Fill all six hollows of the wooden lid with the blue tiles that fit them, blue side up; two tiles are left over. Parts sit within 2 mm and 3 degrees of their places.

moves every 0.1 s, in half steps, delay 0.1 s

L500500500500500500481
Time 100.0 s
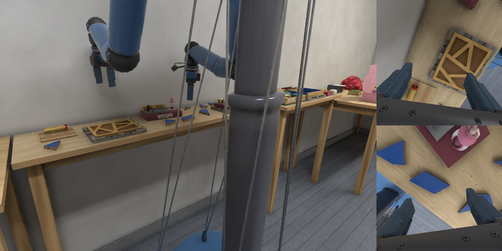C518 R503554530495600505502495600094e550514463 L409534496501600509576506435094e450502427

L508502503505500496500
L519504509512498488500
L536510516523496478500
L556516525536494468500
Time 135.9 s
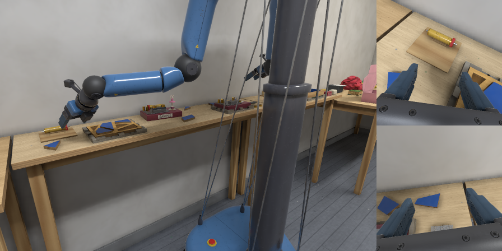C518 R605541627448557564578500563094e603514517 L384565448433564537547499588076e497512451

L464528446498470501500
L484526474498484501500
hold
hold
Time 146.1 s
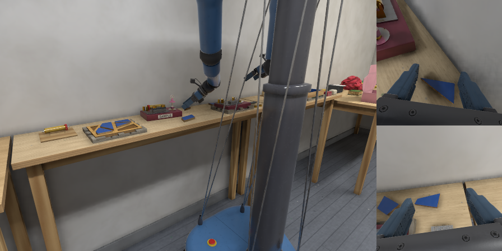C518 R605541627448557564578500563094e603514517 L494578578423564507509500600071e526501505

hold
hold
hold
hold
L500500500500502500460
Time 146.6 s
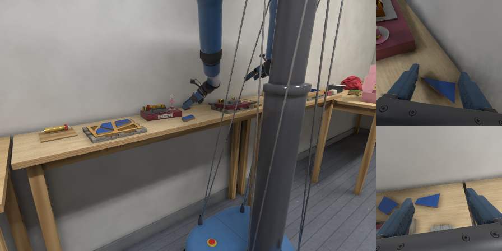C518 R605541627448557564578500563094e603514517 L494578578424564507509500600071e526501505

L500500500500502500460
L499498498500500500460
hold
L500500500500500500490
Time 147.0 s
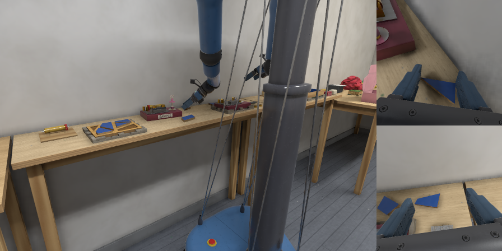C518 R605541627448557564578500563094e603514517 L494578577424564507509500600062e526501504

L500500500500500500490
L500494500500500500490
L500484500
L499466498
L497444493499496503500
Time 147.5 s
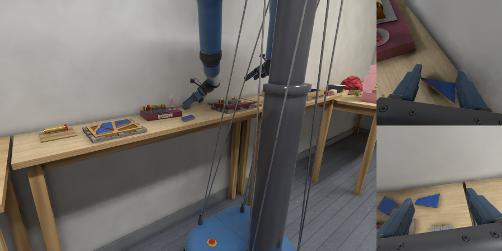C518 R605541627448557564578500563094e603514517 L494575578424564507510500600062e525503502

L488422479495490504500
L478400462492482506500
L463394444492474506500
L447404430493468503500
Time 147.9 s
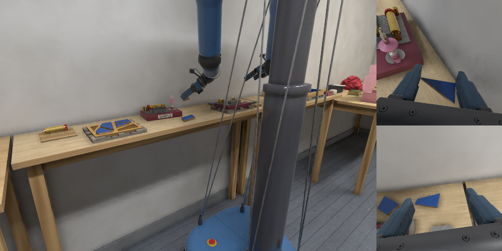C518 R605541627448557564578500563094e603514517 L490556572422562498500504600062e523507494

L432424419494466501500
L418448414497466499500
L409470410499468498500
L406488407499470498500
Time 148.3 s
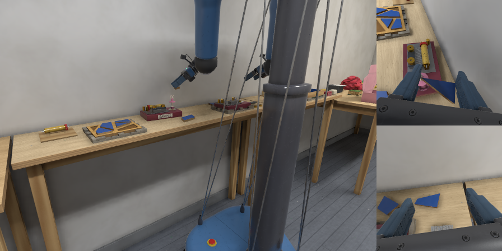C518 R605541627448557564578500563094e603514517 L475542554426563478476506597062e516510486

L404500408500474500500
L405506410501476502500
L407510409501478502500
L408514411501482502500
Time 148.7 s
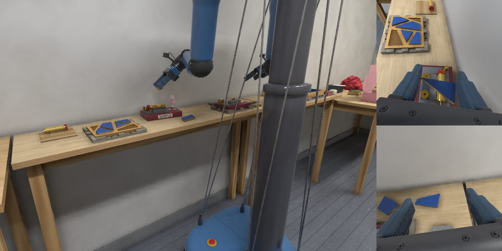C518 R605541627448557564578500563094e603514517 L454542534432564464458506591062e512512476

L409518410499484503500
L409520408500484500500
L409520408501486502500
L410522407501490502500
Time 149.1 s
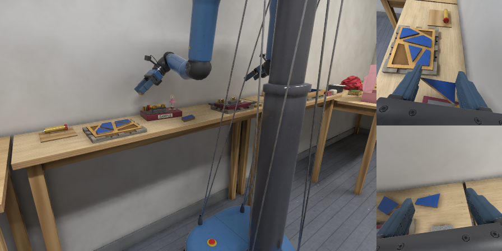C518 R605541627448557564578500563094e603514517 L434546514437564456447506585062e510514469

L412526406501492502500
L415528407501494502500
L417532406502496504500
L419538407502498504500
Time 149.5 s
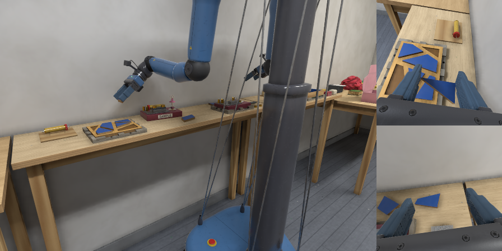C518 R605541627448557564578500563094e603514517 L415552493439564453442504581062e509514465

L422546408502500504500
L425554414504500503500
L442560432505500502500
L465560459
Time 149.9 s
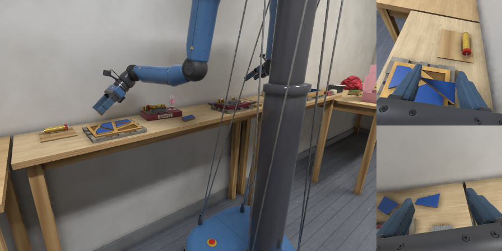C518 R605541627448557564578500563094e603514517 L399562474438564454441502581062e505514464

L484546481503500501500
L495524494
L502508499
hold
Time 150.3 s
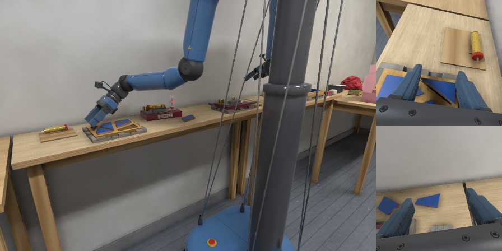C518 R605541627448557564578500563094e603514517 L396570470438564455441500581062e503513464

hold
hold
L499508498
L499512498
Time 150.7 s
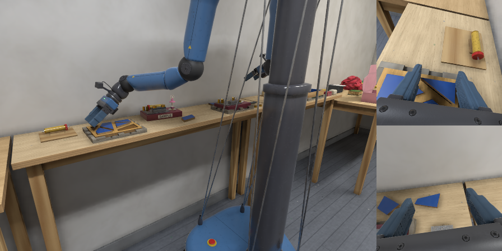C518 R605541627448557564578500563094e603514517 L396571470438564455441500581062e503513464

L499510498
L500506500
L500506500
L500506500
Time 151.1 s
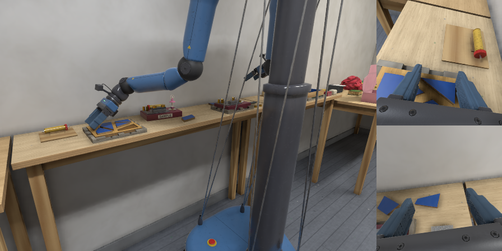C518 R605541627448557564578500563094e603514517 L396573470438564455441500581062e502513464

L500506500500502500500
L498506501
hold
hold
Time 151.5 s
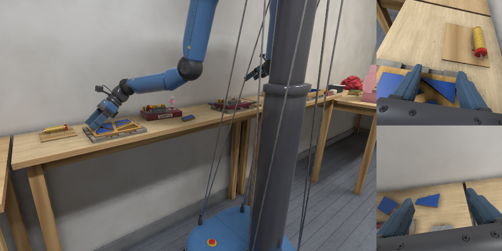C518 R606541627448557564578500563094e603514517 L396574470437564456442500581062e502513464

R500500500500500500473 L500502500500500500510
L500502500500500500507
hold
hold
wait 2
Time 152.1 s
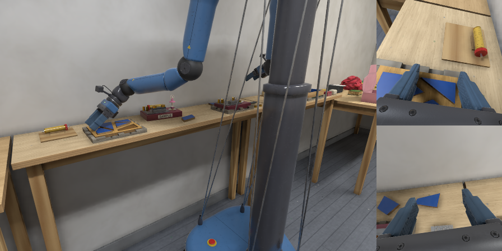C518 R606541627448557564578500563067e603514517 L396574470437564455442500582069e502513464

R502498499 L502498499
R516498497500504500500 L502490499
R538500491500510500500 L499476498
R568502484500518500500 L494448496497498504500
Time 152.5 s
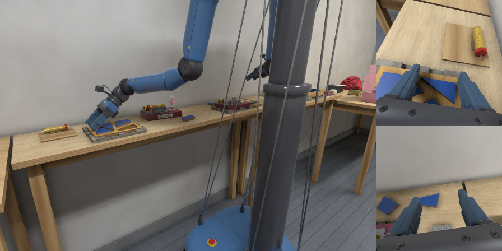C518 R608541626450557565579500561067e603514516 L396573470437564456442500582069e503513464

R592500479500526500500 L491426491494496507500
R608500476500530500500 L488428488493494510500
R613500474499532498500 L485442487493492510500
R611500473499532498500 L489468492
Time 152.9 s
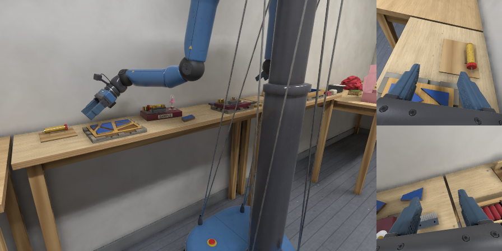C518 R629541621463557574590500544067e601514516 L394558468436559451439500579069e503513464

R600500473500530500500
R577500480500524500500 L499500498
R551500487499516498500
R525500493499508498500
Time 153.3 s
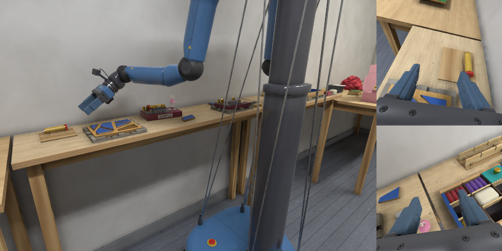C518 R648541617478557579597500526067e601514517 L393556467436558450438500579069e503513464

hold
hold
hold
B500500504
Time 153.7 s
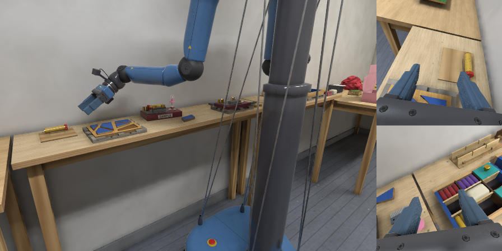C518 R650541616481557580597500524067e601514517 L393556467436558450438500579069e503513464

B500500515
B500500530
B500500544
B500500556
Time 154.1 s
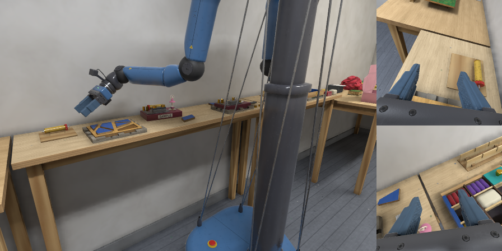C518 R638541622474557578595500532067e597514520 L394556452440557444432500573069e504513458

B500500564
B500500568
B500500569
B500500566
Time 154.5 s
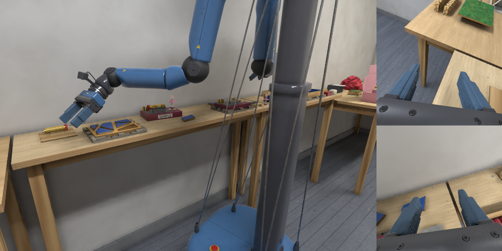C518 R606541632459557571586500551067e587514524 L402556416453558433418500558069e508513444

B500500558
B500500547
B500500534
B500500520
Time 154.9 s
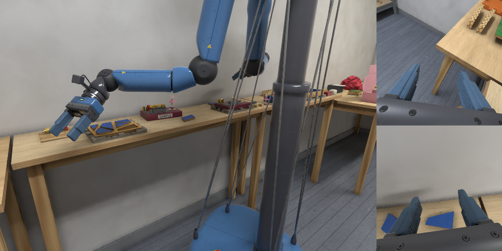C518 R581541635449557564578499563067e579514525 L412556391463558427411500545069e513513435

hold
L501498502
hold
hold
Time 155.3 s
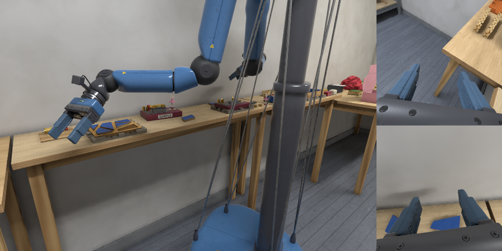C518 R580541636448557563577500564067e579514525 L413556389464558426410500544069e514513434

hold
R502510499497488495500
R506522499494474487500
R511536499492458482500
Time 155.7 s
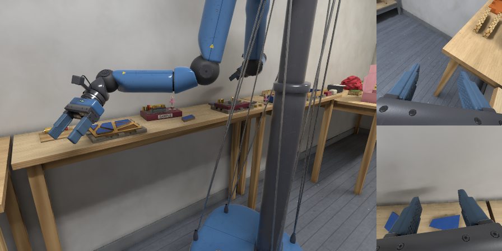C518 R580543635445561557570497571067e580515529 L413556389464558427410500544069e514513434

R513548499489442476500
R516550497489432472500
R518546496491428471500
R515542495495426469500
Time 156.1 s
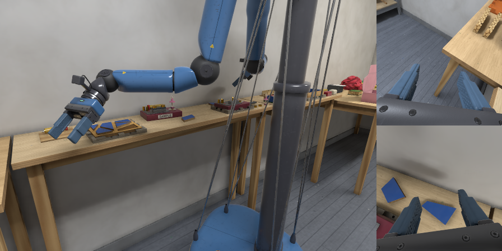C518 R583554635439576523527494596067e588512548 L413556389464558426410500544069e514513434

R515538493499426470500
R515534493502424471500
R515534495502424471500
R514536498503424472500
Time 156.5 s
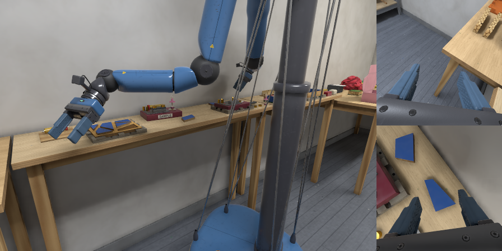C518 R587562634454588491469494595067e590508563 L413556389464558427410500544069e514513434

R513538499503428474500
R508536498502448481500
R506532499501468488500
R504520498501484493500
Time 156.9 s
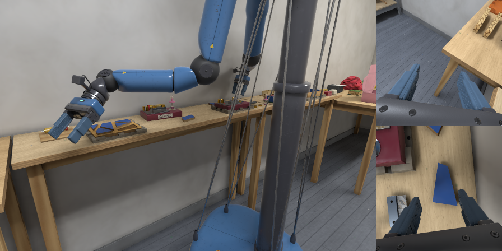C518 R589570633474594477433500574067e588505569 L413556389464558426410500544069e514513434

hold
R500500500
hold
R498502501
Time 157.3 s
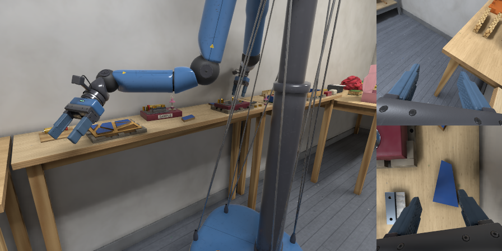C518 R589571633476594477431500572067e588505569 L413556389464558426410500544069e514513434

R493516503
R487532506
R491536504
R496532502
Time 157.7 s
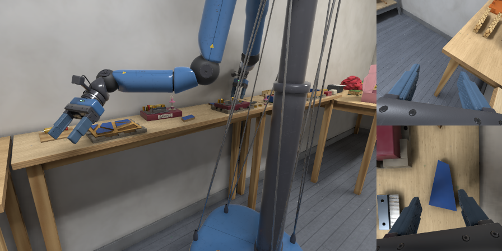C518 R587577634476594477431500572067e588504571 L413556389464558426410500544069e514513434

R500518500
R500504500
hold
hold
R500500500501500502460
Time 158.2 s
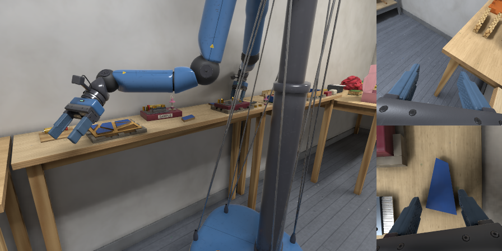C518 R587579634476594477431500573067e588504572 L413556389464558426410500544069e514513434

R500500500500500500460
R502500499500500500460
hold
R500500500500500500460
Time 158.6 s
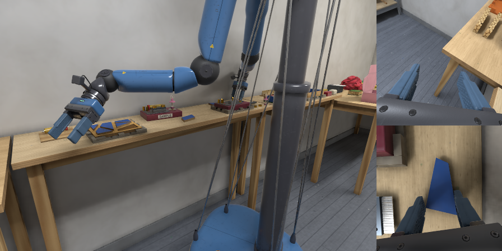C518 R587579634475594477431500573052e588504572 L413556389464558426410500544069e514513434

R499500498500500500490
R500498500500500500490
R500488500500500500490
R499476498
R488462488500502500500
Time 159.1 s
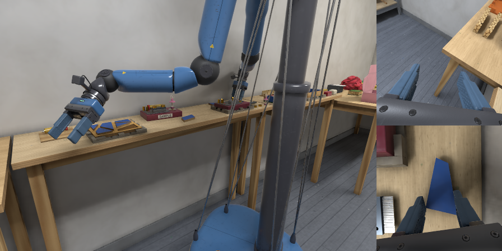C518 R587578634476594477431500572051e588505571 L413556389464558426410500544069e514513434

R473452475501506497500
R449452451503506492500
R427458428505506491500
R413466417507500490500
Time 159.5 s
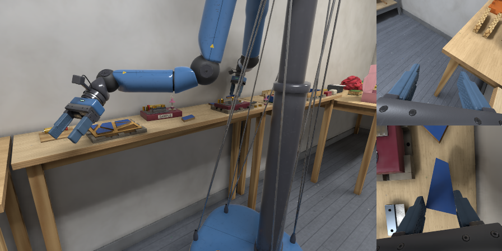C518 R579568627479596480434501575051e582511556 L413556389464557426410500544069e514513434

R408470415507494490500
R405474414507490490500
R406476416507486492500
R406478416508480494500
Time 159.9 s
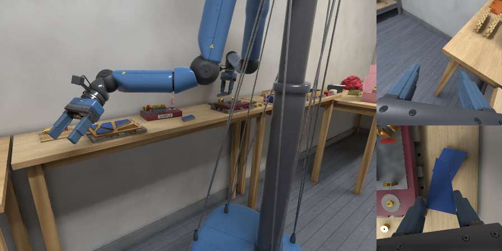C518 R558561608488598485430502572051e579514536 L413556389464558426410500544069e514513434

R406478411509476496500
R408478411507474497500
R409478408506470499500
R409478408505468502500
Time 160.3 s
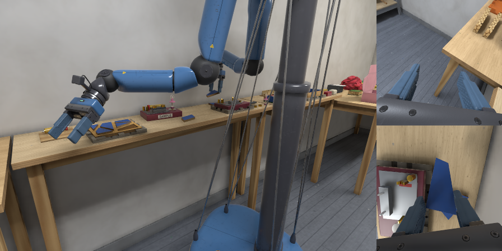C518 R538556589494599491418501558051e583514526 L413556389464558426410500544069e514513434

R410478405506470504500
R411480403505470506500
R411480403502470508500
R410480401500472509500
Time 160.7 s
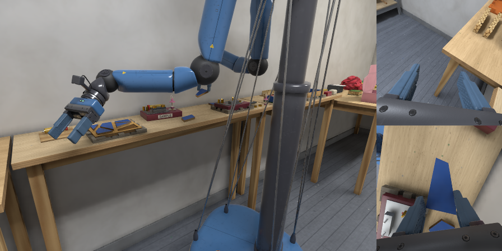C518 R519552568493600494407496537051e585514527 L413556389464558426410500544069e514513434

R409484399499476512500
R407488400497480512500
R407490400494484511500
R406494398492490511500
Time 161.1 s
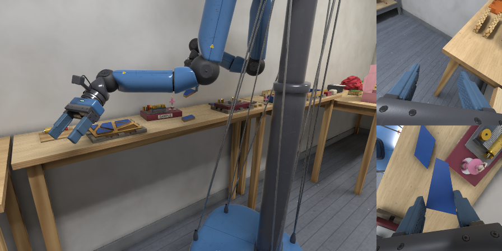C518 R499548546487599492403489521051e579515530 L413556389464558426410500544069e514513434

R406500398489494510500
R406506398487500506500
R406512398486504504500
R407516400485508500500
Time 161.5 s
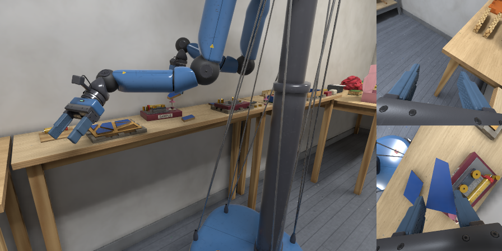C518 R479549524483597485403486520051e564513530 L413556389464558426410500544069e514513434

R410522401486514498500
R410528401485518496500
R411532403484520494500
R413536404486522493500
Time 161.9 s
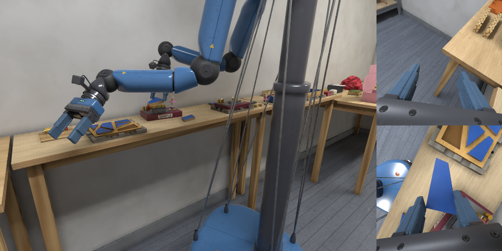C518 R460554502484596477406491532051e546508525 L413556389464558426410500544069e514513434

R419542406489524494500
R428548417491526495500
R441552430492524497500
R463550453496516500500
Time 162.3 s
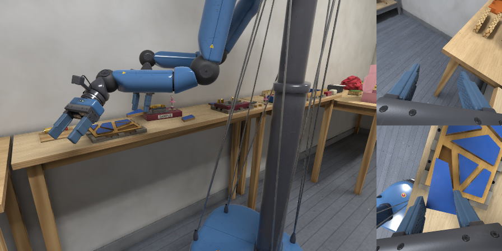C518 R443565483484595472413499549051e528497517 L413556389464558427410500544069e514513434

R483542477498508501500
R494526492498504501500
R499512498
hold
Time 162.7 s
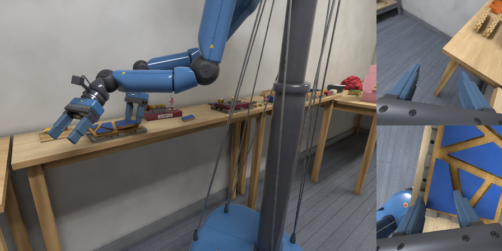C518 R440572478482594472416500554051e524493514 L413556389464558427410500544069e514513434

hold
R500500500
hold
hold
